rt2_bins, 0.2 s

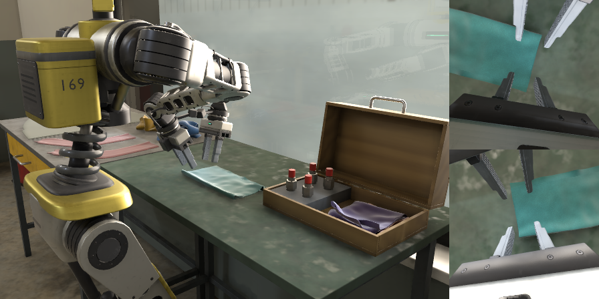R 344 164 800, 44 -4 -90, -1 -100 4, 42. L 428 163 799, -29 -5 -95, 1 100 -6, 41. Base. Camera -343 -896 1207, 59 76 -28, 78 -62 -1

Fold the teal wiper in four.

0 128 128 128 128 128 128 158 128 128 127 128 128 128 159 128 128 128
